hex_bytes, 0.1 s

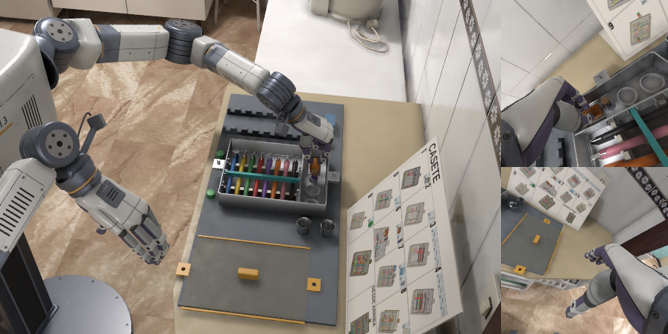R -190 810 637, 0 100 0, 94 0 -33, 96, tips 15 -12 123, 21 106 124, 4 106 125, -13 107 122, -28 104 102. L 183 1031 1068, 3 100 1, -100 3 9, 2, tips 16 -35 125, 17 -58 126, 7 -45 63, -10 -43 55, -22 -42 51. Base. Camera 1078, 1 71 71, 100 -2 0

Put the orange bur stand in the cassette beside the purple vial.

800800800800800800000800800800800800800800800800800800800800800800800800812800800800FFF800800800800800800800800800800800800800800800800800800
